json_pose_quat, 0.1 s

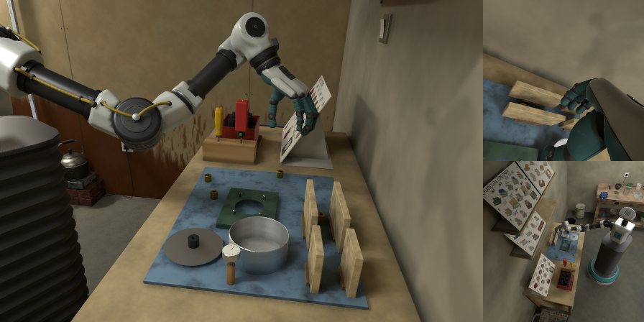R 445 -656 268, -1 0 -100, 23 -97 0, 66, tips 15 6 124, 21 88 125, 4 88 125, -13 88 121, -27 81 110. Base. Camera -223 -1038 505, 72 56 -40, 63 -78 3
{"arm": {"position": [0.445, -0.656, 0.268], "rotation": [0.000, -0.993, -0.115, 0.003], "gripper": 0.066, "thumb": [0.015, 0.006, 0.124], "index": [0.021, 0.088, 0.125], "middle": [0.004, 0.088, 0.125], "ring": [-0.013, 0.088, 0.121], "little": [-0.027, 0.081, 0.110]}, "base": [0.000, 0.000, 0.000]}

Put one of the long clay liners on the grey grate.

{"arm": {"position": [0.448, -0.670, 0.255], "rotation": [0.000, -0.988, -0.154, 0.000], "gripper": 0.044, "thumb": [0.015, 0.019, 0.124], "index": [0.021, 0.076, 0.125], "middle": [0.004, 0.076, 0.125], "ring": [-0.013, 0.076, 0.121], "little": [-0.027, 0.071, 0.110]}}
